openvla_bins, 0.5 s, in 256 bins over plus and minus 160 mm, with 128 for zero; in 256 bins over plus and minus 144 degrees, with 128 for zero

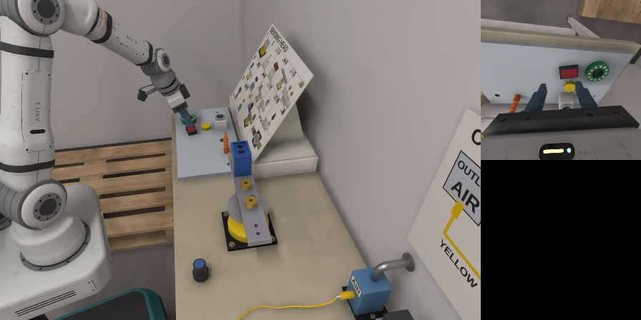R -178 -140 1135, 31 63 71, -35 -62 70, 54. Camera 673, -2 -78 -63

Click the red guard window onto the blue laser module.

126 135 155 126 129 127 126
